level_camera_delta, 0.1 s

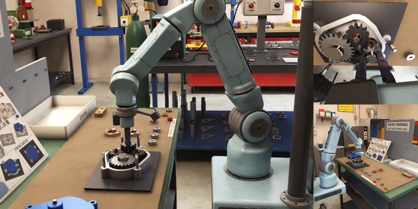R -106 469 1127, -1 100 0, -11 0 99, 23. Base. Camera 563, -1 30 95, 100 3 0

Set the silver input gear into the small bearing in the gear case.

R500503500500500500477 B500500500
